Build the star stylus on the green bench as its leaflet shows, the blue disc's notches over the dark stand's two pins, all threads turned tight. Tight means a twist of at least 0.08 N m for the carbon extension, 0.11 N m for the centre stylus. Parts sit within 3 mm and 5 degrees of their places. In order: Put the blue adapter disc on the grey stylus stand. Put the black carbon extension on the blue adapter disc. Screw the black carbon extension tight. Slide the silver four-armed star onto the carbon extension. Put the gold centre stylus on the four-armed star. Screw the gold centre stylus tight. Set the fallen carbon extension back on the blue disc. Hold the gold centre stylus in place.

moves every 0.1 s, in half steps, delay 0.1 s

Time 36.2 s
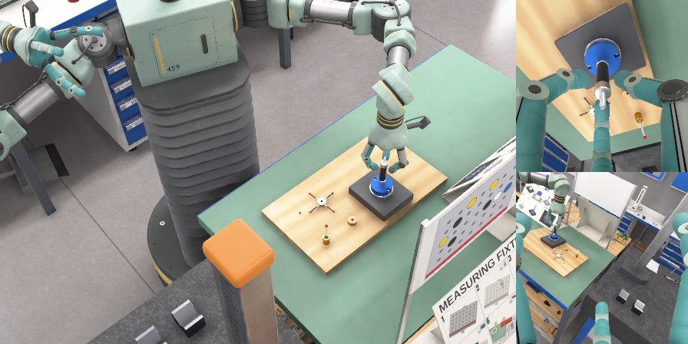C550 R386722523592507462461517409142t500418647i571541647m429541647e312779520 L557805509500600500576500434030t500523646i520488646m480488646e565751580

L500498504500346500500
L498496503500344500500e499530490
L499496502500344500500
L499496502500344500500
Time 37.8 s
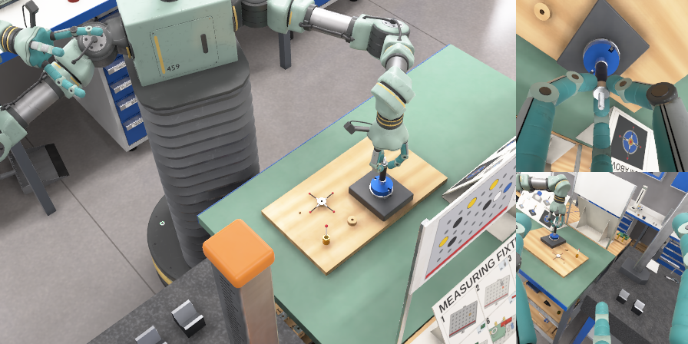C550 R386722523592507462461517409142t500418647i571541647m429541647e313779519 L557806509500600500470500595012t500514646i513493646m488492646e564764577

L499496502500638500500
L499496502500648500500m508504496
L499496502500652500500t500494497i493505496m510504495
L501496503500654500500t500493497i491506496m511505495
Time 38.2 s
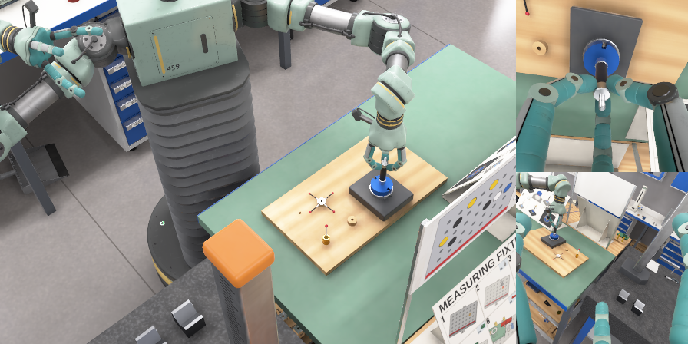C550 R386722523592507462461517409142t500418647i571541647m429541647e313779519 L557806509500600500530500595013t500514646i512492646m486493646e565760578

L499496502499654502500t500492497i490506495m512505494
L500496504500654500500t500492496
L498498503500652500500i490506494
L498496503500654500500
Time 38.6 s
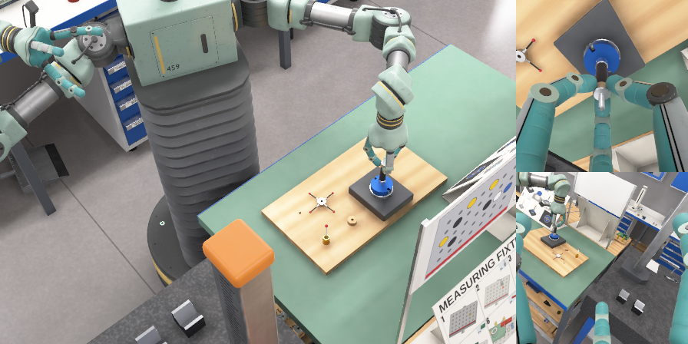C550 R386722523592507462461517409142t500418647i571541647m429541647e313779519 L557806509500600500589500546013t500514646i512492646m487493646e565756579

L499498502500654500500
L501496503500654500500
L501496503500654500500
L501496503500654500500
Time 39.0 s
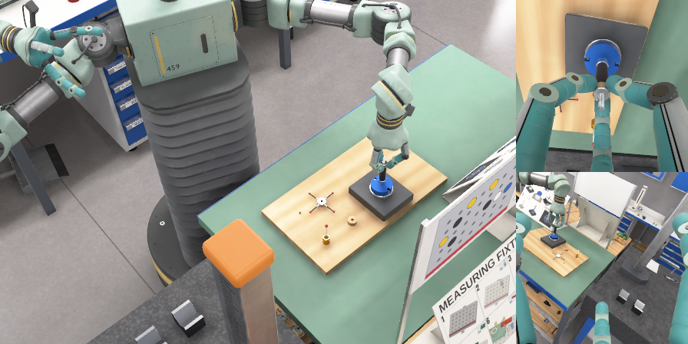C550 R386722523592507462461517409142t500418647i571541647m429541647e313779519 L557806509500600500592500460013t500513646i512492646m487493646e565752580

L499496502500654500500
L499498502500652500500
L499498502500654500500
L498498503500654500500
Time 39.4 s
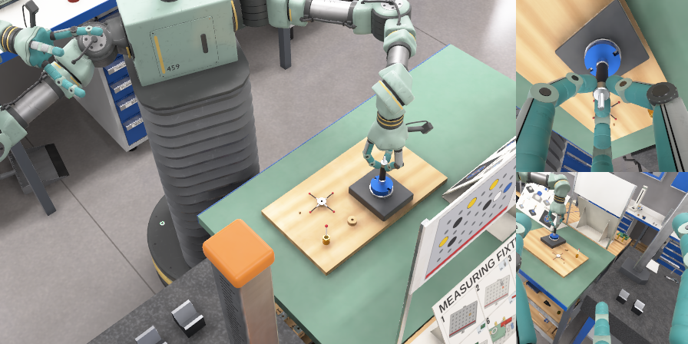C550 R386722523592507462461517409142t500418647i571541647m429541647e313779519 L557806509500600500545500411012t500513646i512492646m487493646e565750580

L498496503500654500500
L498496503500654500500
L501496503500654500500
L501498503500654500500
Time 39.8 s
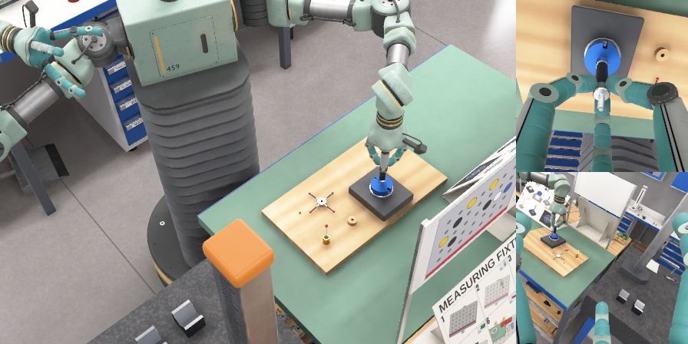C550 R386722523592507462461517409142t500418647i571541647m429541647e313779519 L557806509500600500469500405012t500513646i512493646m487493646e565747580

L501498503500654500500
L499498502500652500500
L499496502500654500500
L499496502500654500500m513505494
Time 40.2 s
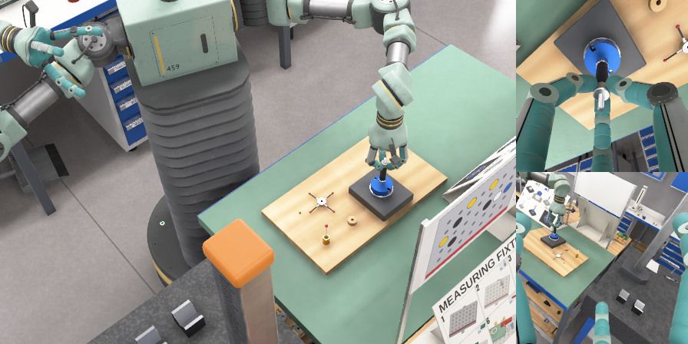C550 R386722523592507462461517409142t500418647i571541647m429541647e313779519 L557806509500600500411500455012t500513646i512493646m487493646e564744580

L501496503500654500500
L500496504500654500500
L500498504500654500500
L498498503500634500500t500496498i495503497m506503497
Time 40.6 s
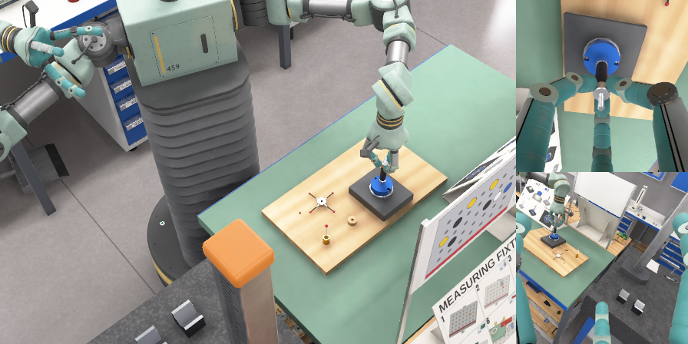C550 R386722523592507462461517409142t500418647i571541647m429541647e313779519 L557806509500600500405500531012t500513646i513493646m487493646e564742580

L499498502500598500500t500501500i499500500m500501500
L499496502500560500500t500502500i501499500m499499500
Lt500502500i502499500m498498500
Lt500503500i503498500m497497500
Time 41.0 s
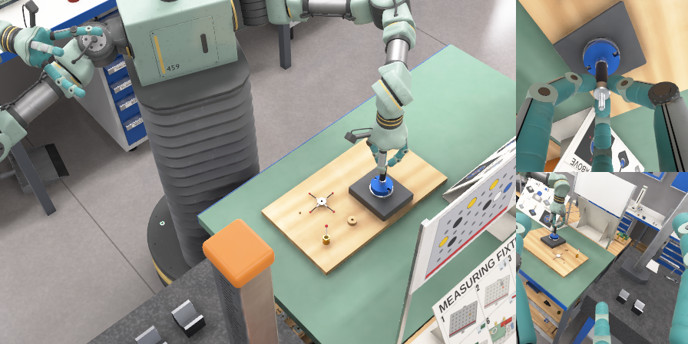C550 R386722523592507462461517409142t500418647i571541647m429541647e313779519 L557806509500600500439501579015t500515646i514492646m485493646e564740580

Lt500506500i505497500m495497500
Lt500506500i505498500
Lm497498500
hold
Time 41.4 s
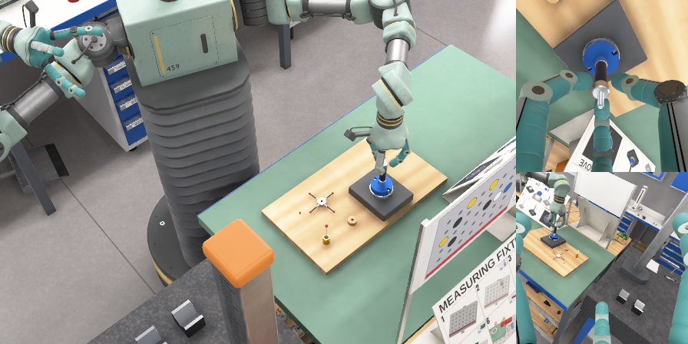C550 R386722523592507462461517409142t500418647i571541647m429541647e313779519 L557806509500600500443500582026t500521646i518489646m482489646e564740580

L499498502500476500500
L499498502500434500500t500501501
L499498502500392500500
L501498503500364500500
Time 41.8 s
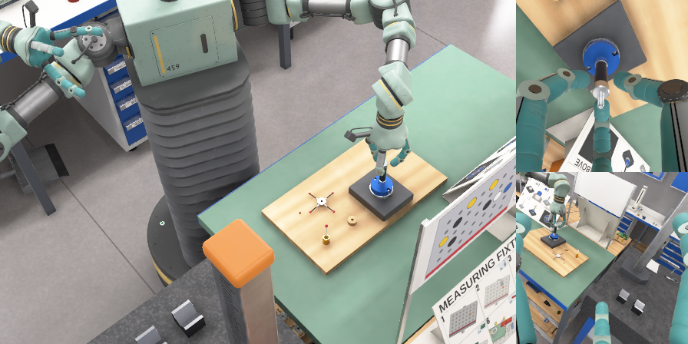C550 R386722523592507462461517409142t500418647i571541647m429541647e313779519 L557806509500600500436500577030t500523646i520489646m480488646e564740580

L501498503500352500500
L501498503500346500500
L499498502500344500500
L501498503500344500500
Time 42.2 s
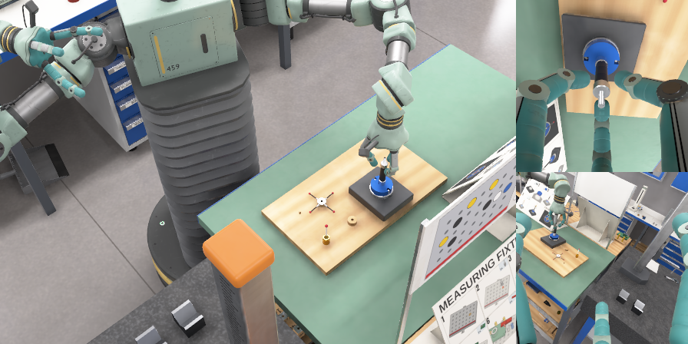C550 R386722523592507462461517409142t500418647i571541647m429541647e313779519 L557806509500600500401500516030t500523647i520489646m480488646e564742580

L499498502500344500500
L501498503498346499500
L498498503500346500500
L500496504500346500500
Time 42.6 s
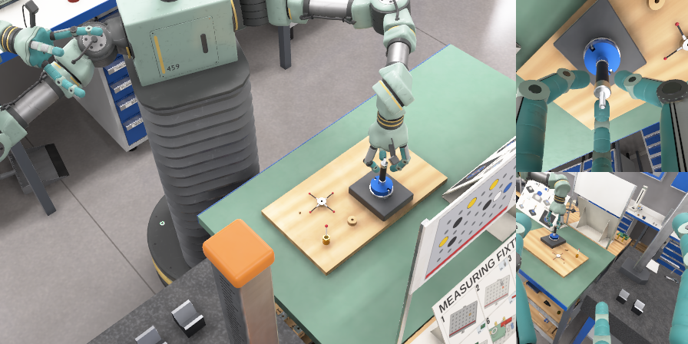C550 R386722523592507462461517409142t500418647i571541647m429541647e313779519 L557806509500600500419500441030t500523647i520489646m480488646e564745580

L500498504500344500500
L501496503500344500500
L499498502500344500500
L499498502500344500500
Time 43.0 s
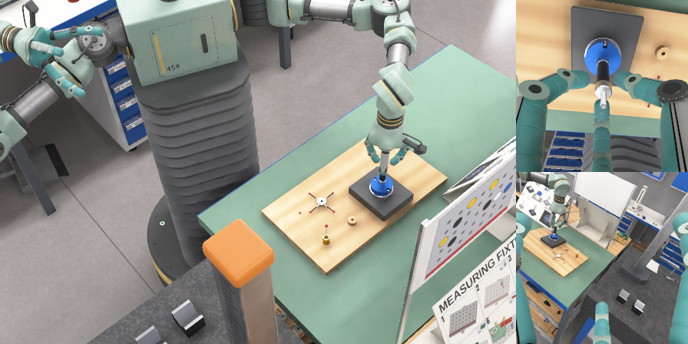C550 R386722523592507462461517409142t500418647i571541647m429541647e313779519 L557806509500600500486500401030t500523647i520489646m480488646e565747580

L499498502500344500500
L499498502500344500500
L499496502500346500500
L499498502501346498500
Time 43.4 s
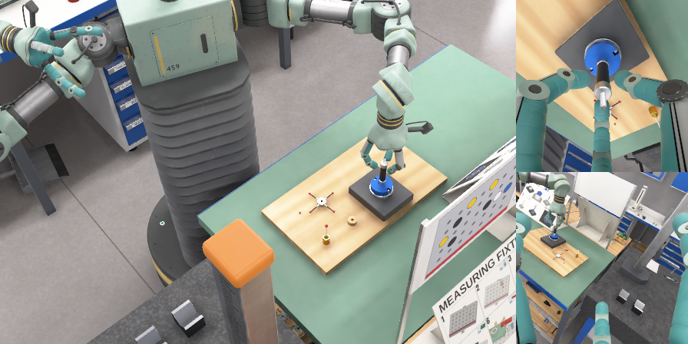C550 R386722523592507462461517409142t500418647i571541647m429541647e313779519 L557806509500600500569500427030t500523647i520489646m480488646e565751580

L499496502500346500500
L499498502500344500500
L499498502500344500500
L500498504500344500500e499532490
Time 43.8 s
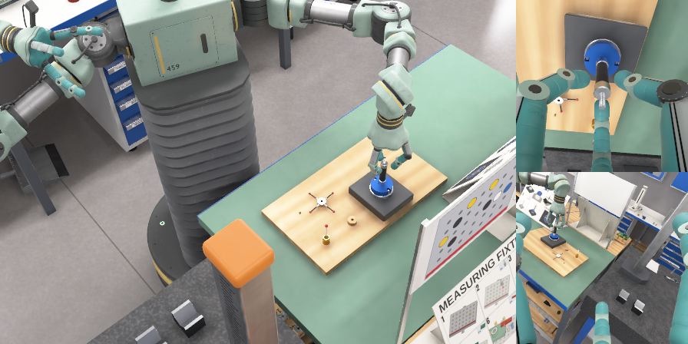C550 R386722523592507462461517409142t500418647i571541647m429541647e313779519 L557805509500600500599500488030t500523647i520489646m480488646e565753579

L500498504500346500500
L501498503500346500500
L499498502500346500500
L499498502500344500500
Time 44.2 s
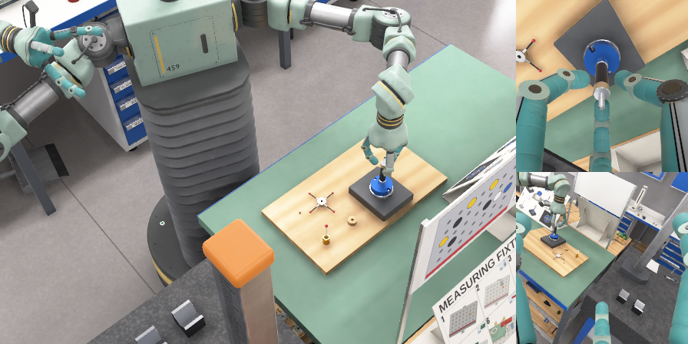C550 R386722523592507462461517409142t500418647i571541647m429541647e313779519 L557806509500600500578500562030t500523647i520489646m480488646e565758579

L499498502500344500500t500491500i493504500m507504500
L499498502500344500500t500488500i490505500m510506500
L499496502500364500500t500489500i490505500m510506500
L499498502500398500500t500496498i495503498m505503498
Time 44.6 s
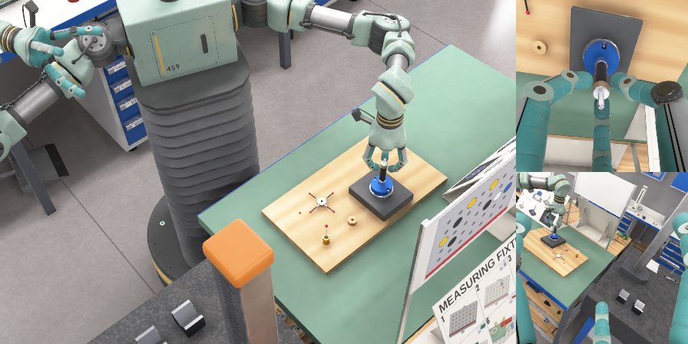C550 R386722523592507462461517409142t500418647i571541647m429541647e313779519 L557806509500600500510500600018t500516647i515491647m485491647e564762578

Lt500494496i491505495m508505495
L501498503500480500500t500490494i487507492m512507492
L501496503500526500500i488506493m511507493
L500496504500574500500t500491495
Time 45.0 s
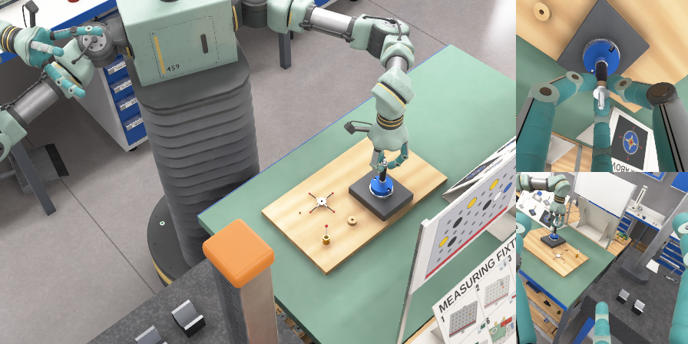C550 R386722523592507462461517409142t500418647i571541647m429541647e313779519 L557806509500600500467500595013t500514646i513493646m487493646e564764577

L498496503500614500500
L498496503500638500500
L499496502500648500500
L499496502500652500500
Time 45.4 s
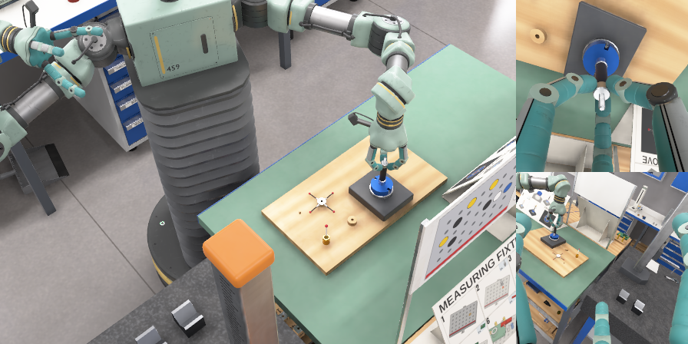C550 R386722523592507462461517409142t500418647i571541647m429541647e313779519 L557806509500600500511500599012t500514646i512492646m486494646e564761578

L499496502500654500500t500492496i491507494m513504493
L501498503499654502500
L501496503499654502500
L500498504500654500500
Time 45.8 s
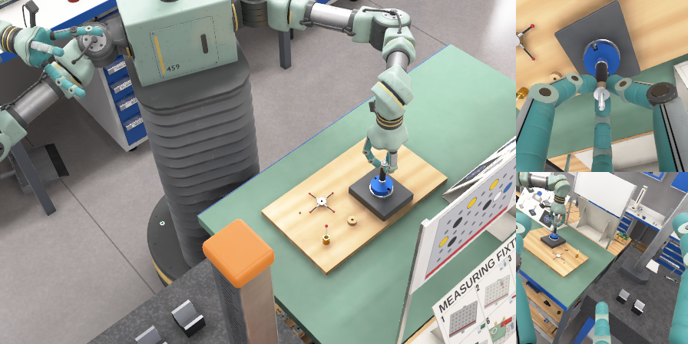C550 R386722523592507462461517409142t500418647i571541647m429541647e313779519 L557806509500600500584500554012t500513646i512492646m487493646e565756579

L498496503500654500500
L498496503500654500500
L499496502500654500500
L499496502500652500500i490508494m512505494
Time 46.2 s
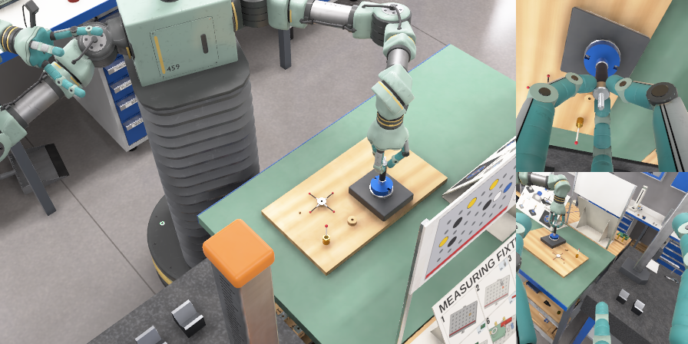C550 R386722523592507462461517409142t500418647i571541647m429541647e313779519 L557806509500600500599500488012t500513646i512492646m487493646e565754579

L499498502500654500500
L499496502500654500500
L501498503500654500500
L501496503500654500500
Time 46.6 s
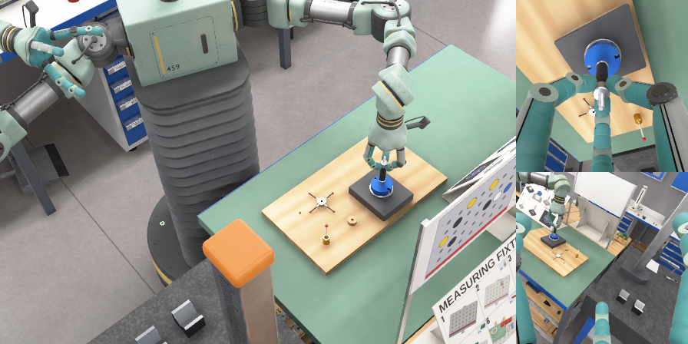C550 R386722523592507462461517409142t500418647i571541647m429541647e313779519 L557806509500600500562500422012t500514646i513492646m487493646e565750579

L500498504500654500500
L498496503500654500500
L498496503500654500500
L499496502500654500500
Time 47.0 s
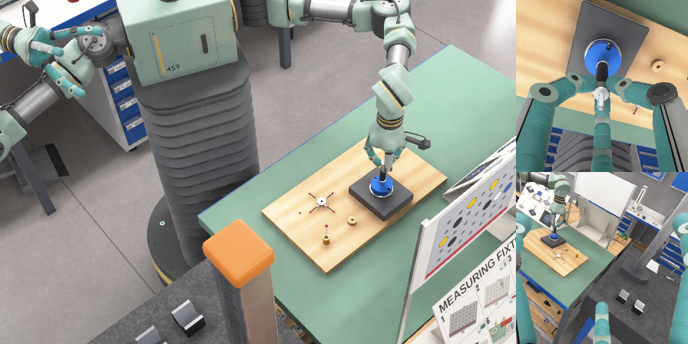C550 R386722523592507462461517409142t500418647i571541647m429541647e313779519 L557806509500600500488500401012t500514646i513493646m487493646e565747580

L499498502500654500500
L501498503500654500500
L501498503500652500500i491509494m513504494
L501496503500652500500
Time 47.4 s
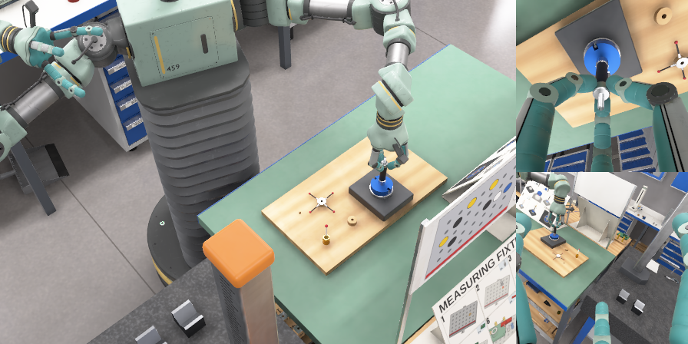C550 R386722523592507462461517409142t500418647i571541647m429541647e313779519 L557806509500600500421500439012t500514646i513493646m487493646e564745580

L501496503500652500500
L499496502500654500500
L499496502500654500500
L499498502500654500500
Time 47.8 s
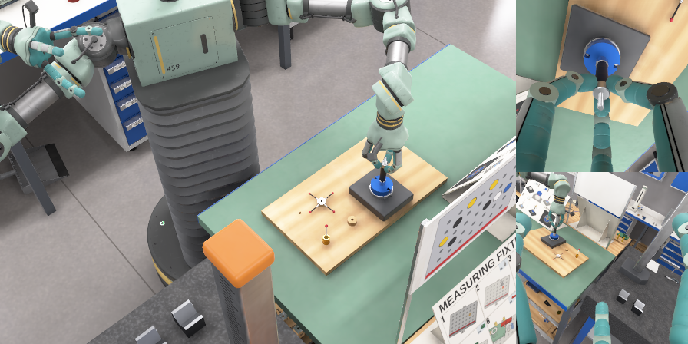C550 R386722523592507462461517409142t500418647i571541647m429541647e313779519 L557806509500600500401500512012t500514646i513493646m488493646e564743580

L498498503500634500500t500496498i495504497m506502497
L498496503500598500500t500501500i499500500m500501500
L499496502500560500500t500501500i501499500m499499500
Lt500502500i502499500m498498500
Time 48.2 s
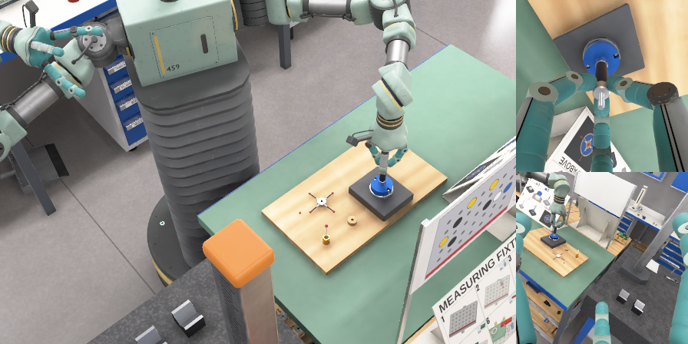C550 R386722523592507462461517409142t500418647i571541647m429541647e313779519 L557806509500600500433501574014t500515646i514493646m487493646e564741580

Lt500503500i503499500m497497500
Lt500507500i506497500m495497500
Li504497500m495498500
Li503498500m496498500
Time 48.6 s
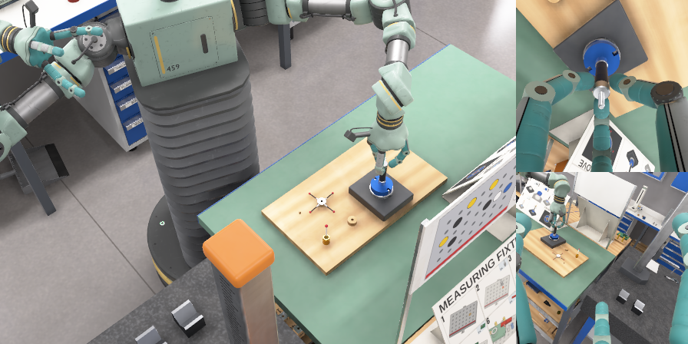C550 R386722523592507462461517409142t500418647i571541647m429541647e313779519 L557806509500600500443500582024t500520646i518490646m483490646e563740580

Lt500502500i501499500
L500498504500476500500
L500498504500434500500
L500498504500392500500
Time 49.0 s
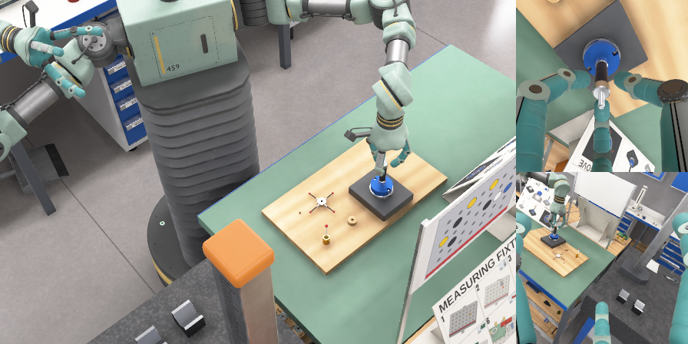C550 R386722523592507462461517409142t500418647i571541647m429541647e313779519 L557806509500600500439500580030t500523646i520489646m480488646e564741580

L499498502500364500500
L499498502500352500500
L499496502500348500500
L501498503500346500500
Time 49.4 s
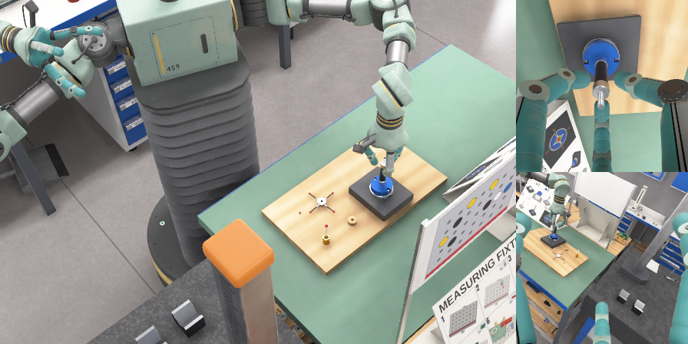C550 R386722523592507462461517409142t500418647i571541647m429541647e313779519 L557806509500600500406500535030t500523646i520489646m480488646e564742580

L501498503500346500500
L501498503500344500500
L499496502500344500500
L499498502500344500500
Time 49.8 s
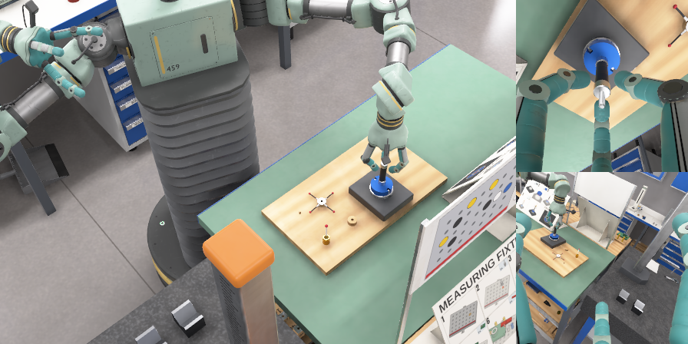C550 R386722523592507462461517409142t500418647i571541647m429541647e313779519 L557806509500600500414500449030t500523646i520489646m480488646e564745580

L499498502500344500500
L501498503498346499500
L500498504500346500500
L500496504501346498500
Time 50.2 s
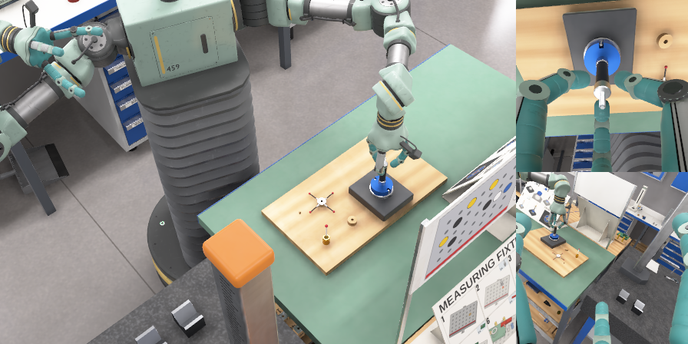C550 R386722523592507462461517409142t500418647i571541647m429541647e313779519 L557806509500600500467500406030t500523646i520489646m480488646e564747580

L498498503500344500500
L499496502500344500500
L499498502500344500500
L499498502500344500500
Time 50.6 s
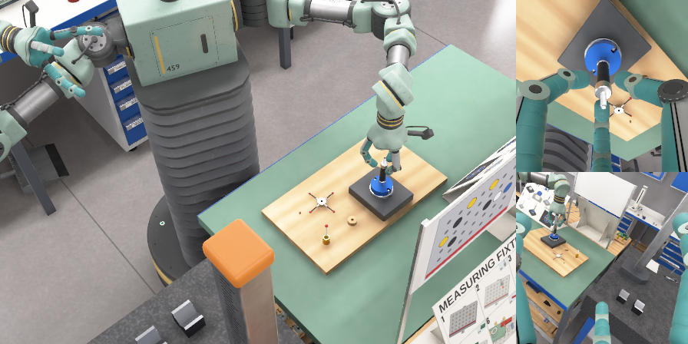C550 R386722523592507462461517409142t500418647i571541647m429541647e313779519 L557806509500600500544500410030t500523646i520489646m480488646e565749580

L499498502500344500500
L499498502500346500500
L499498502500346500500
L501496503500346500500
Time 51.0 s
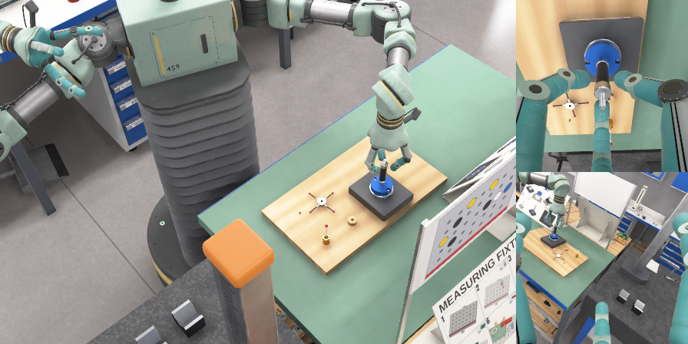C550 R386722523592507462461517409142t500418647i571541647m429541647e313779519 L557806509500600500595500469030t500523646i520489646m480488646e565753580

L499498502500344500500
L499496502500344500500
L499498502500344500500
L499498502500344500500
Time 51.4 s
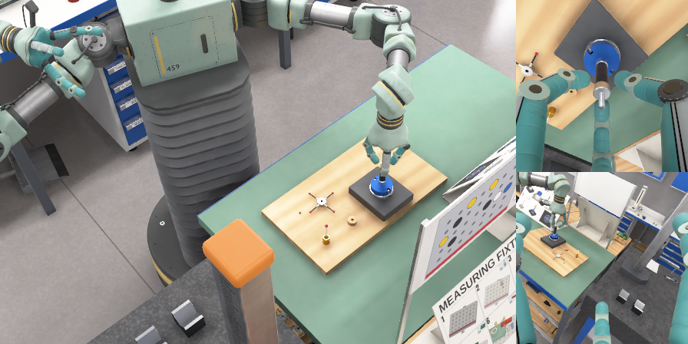C550 R386722523592507462461517409142t500418647i571541647m429541647e313779519 L557806509500600500589500546030t500523646i520489646m480488646e565756579

L500498504500346500500
L501498503500346500500t500493500i493503500m506504500
L501498503500346500500t500489500i490505500m509506500e494532490
L499498502500364500500t500489500i490505500m510506500
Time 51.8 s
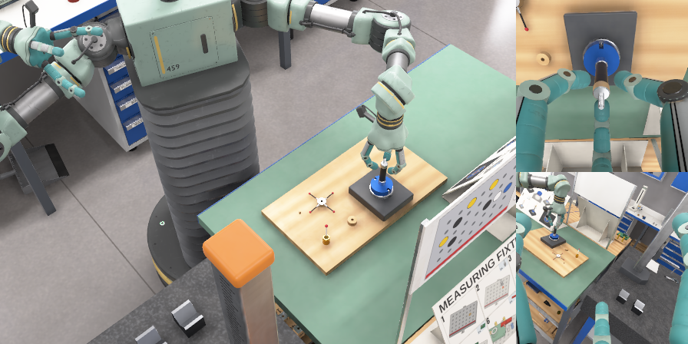C550 R386722523592507462461517409142t500418647i571541647m429541647e313779519 L557806509500600500530500596028t500522646i519489646m481489646e565759579

L499498502500396500500t500498499i497502498m503502498
Lt500497498i494503496m506503496
L498498503500480500500t500494495i489505492m510506493
L501496503500526500500t500493496i489505494
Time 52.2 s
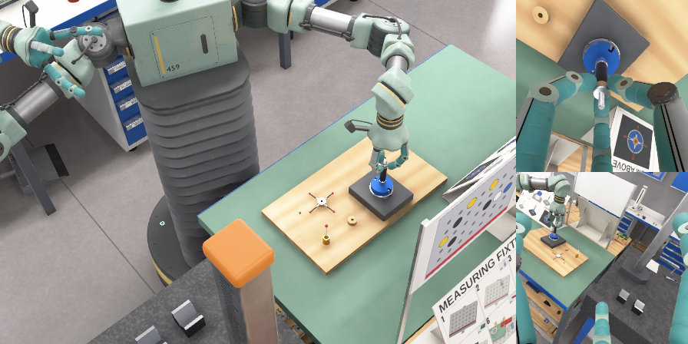C550 R386722523592507462461517409142t500418647i571541647m429541647e312779519 L557806509500600500470500595014t500515646i514493646m487492646e564763578

L500496504500576500500
L501496503500614500500i490504495m509506495
L499496502500638500500
L499496502500648500500
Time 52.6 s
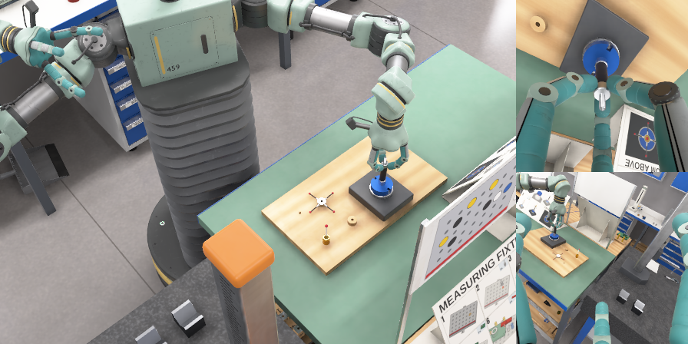C550 R386722523592507462461517409142t500418647i571541647m429541647e312779519 L557806509500600500502500600013t500514645i512493645m487493645e565761578

L499496502500652500500
L499496502500654500500
L498496503500654500500
L500496504500654500500
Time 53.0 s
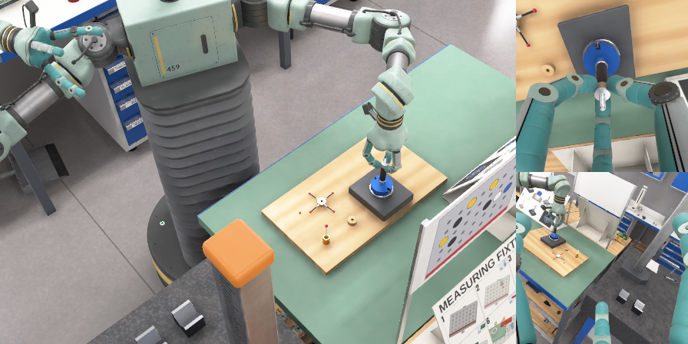C550 R386722523592507462461517409142t500418647i571541647m429541647e312779519 L557806509500600500564500577013t500514645i512493645m487493645e565758579

L500496504500654500500
L501498503500654500500
L499498502500654500500
L499498502500652500500
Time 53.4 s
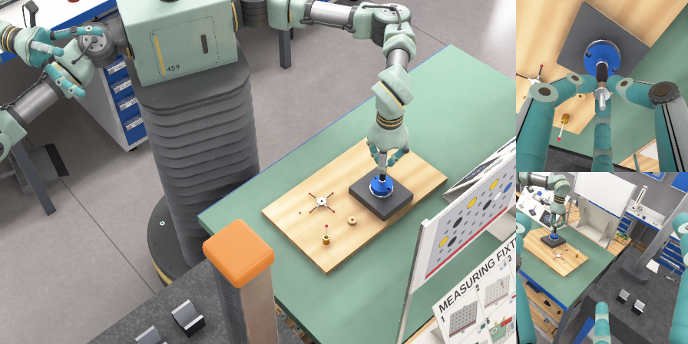C550 R386722523592507462461517409142t500418647i571541647m429541647e312779519 L557806509500600500600500508013t500514645i512493645m486493645e565754579

L499496502500652500500
L499496502500654500500
L498496503500654500500
L499496502500654500500
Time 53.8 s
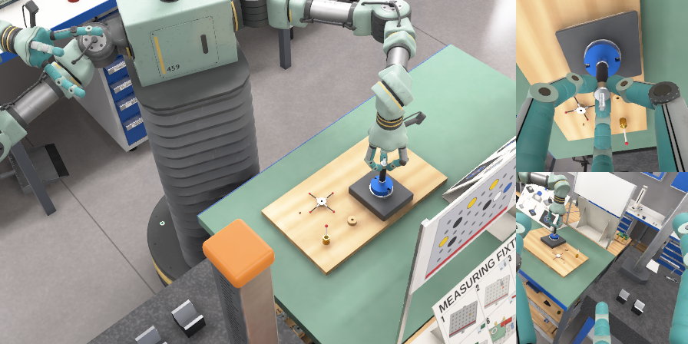C550 R386722523592507462461517409142t500418647i571541647m429541647e312779519 L557806509500600500570500428013t500514645i512493645m486493645e565750580

L500496504500654500500
L501496503500654500500
L501496503500654500500i492506496m510504495
L499498502500654500500
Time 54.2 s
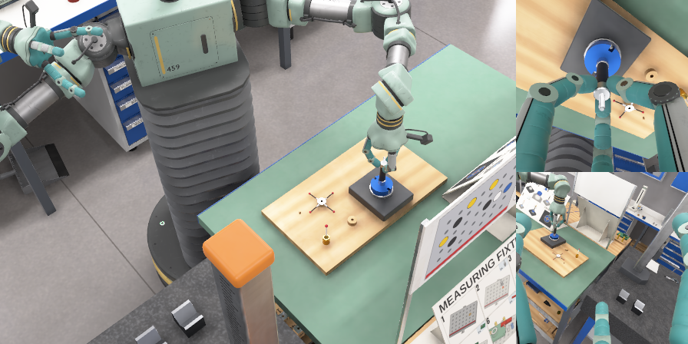C550 R386722523592507462461517409142t500418647i571541647m429541647e312779519 L557806509500600500508500400013t500514645i512493645m486493645e565748580

L499498502500654500500
L499498502500654500500
L498496503500654500500
L500496504500654500500
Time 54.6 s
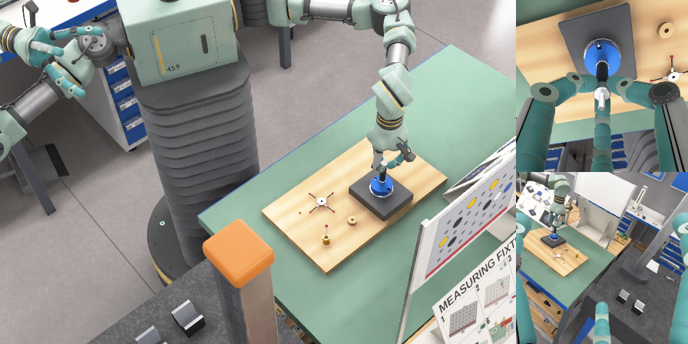C550 R386722523592507462461517409142t500418647i571541647m429541647e312779519 L557806509500600500435500424013t500514645i512493646m487493645e564745580

L500496504500654500500
L501496503500654500500
L499498502500654500500
L499498502500652500500
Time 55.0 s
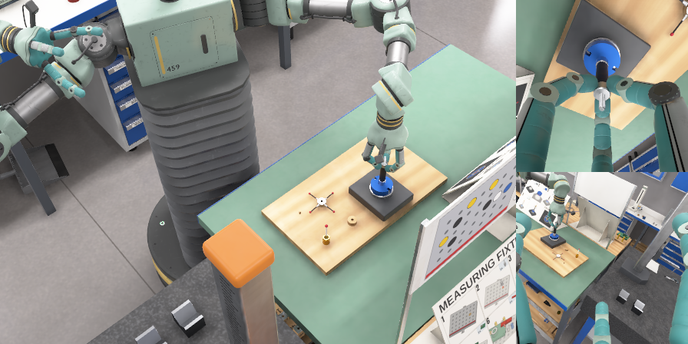C550 R386722523592507462461517409142t500418647i571541647m429541647e312779519 L557806509500600500400500493013t500514645i512493646m487493645e564743580

L499498502500654500500
L499496502500634500500t500497499i495502498m505502498
L501496503500598500500t500501500i499500500m500501500
L501496503500560500500t500501500i501499500m499499500
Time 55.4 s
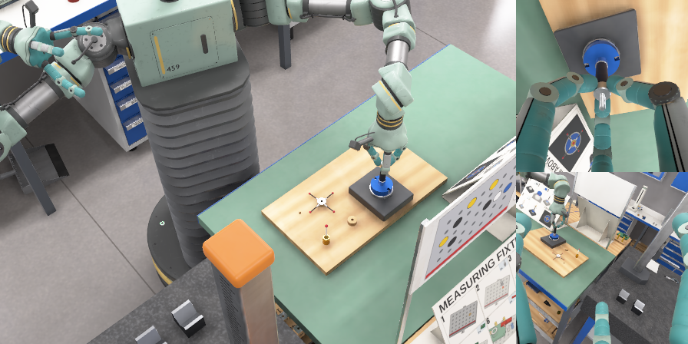C550 R386722523592507462461517409142t500418647i571541647m429541647e312779519 L557806509500600500424500565013t500514645i512493646m487493645e564741580

Lt500503500i503499500m498498500
Lt500503500i504499500m497497500
Lt500505500i506498500m496497500
Lt500505500i505497500
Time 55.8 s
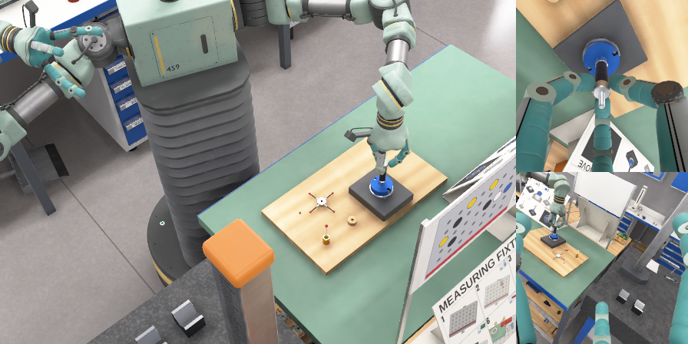C550 R386722523592507462461517409142t500418647i571541647m429541647e312779519 L557806509500600500443500582020t500518646i516491646m484491646e563740580

Lt500504501m497498501
hold
L499498502500476500500
L499498502500434500500
